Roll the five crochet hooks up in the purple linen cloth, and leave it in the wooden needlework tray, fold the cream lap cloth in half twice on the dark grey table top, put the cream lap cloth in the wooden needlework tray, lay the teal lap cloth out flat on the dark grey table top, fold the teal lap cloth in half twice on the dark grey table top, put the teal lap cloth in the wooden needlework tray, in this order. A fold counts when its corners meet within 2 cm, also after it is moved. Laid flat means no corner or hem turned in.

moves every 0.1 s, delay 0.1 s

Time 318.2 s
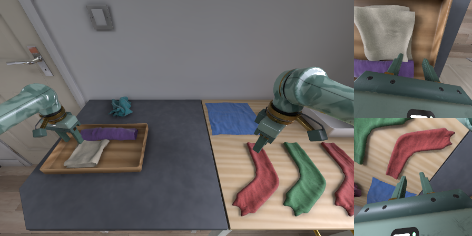C542 R568595317500600500422500438035e622550270 L395617346500600500402500519052e380560274 E500542

L497494498500511500500
L498495499500508500500
L499497499500505500500
hold
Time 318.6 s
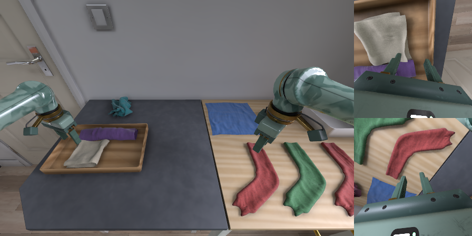C542 R568595317500600500422500438035e622550270 L394615345500600500406500535060e379559274 E500542

hold
hold
L501495505502501500500
L503491511505504500500
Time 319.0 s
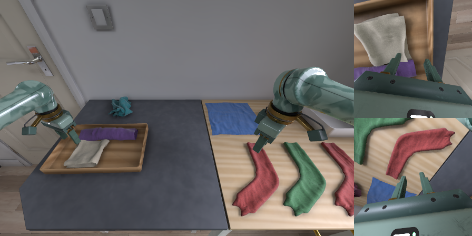C542 R568595317500600500422500438035e622550270 L394614345500600500407500537060e379559274 E500542

L505487517507506501500
L506486521508507501500
L507487525510508500500
L508491526511508500500
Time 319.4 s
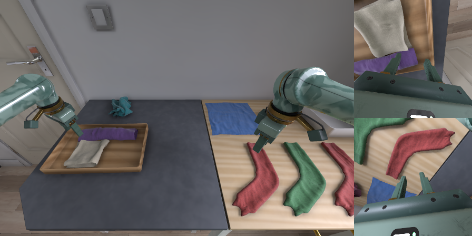C542 R568595317500600500422500438035e622550270 L397609354500599511411495545060e381559276 E500542

L509495528511507499500
L511498530511507499500
L511500531511506499500
L511501531511506499493
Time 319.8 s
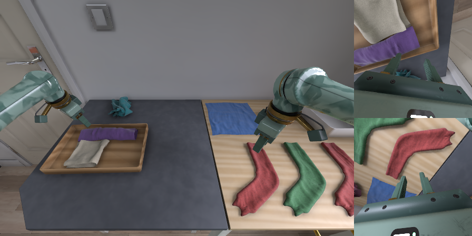C542 R568595317500600500422500438035e622550270 L401607366503597526416489553060e385560280 E500542

L512503530511506498500
L512506529511505498482
L512509528509505498500
L512510526508504498494
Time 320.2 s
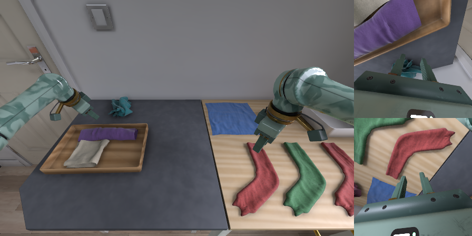C542 R568595317500600500422500438035e622550270 L407610380510591540421483559041e393564286 E500542

L510509522507503498500
L507507516505503499500
L504503509
L501501503502500500500
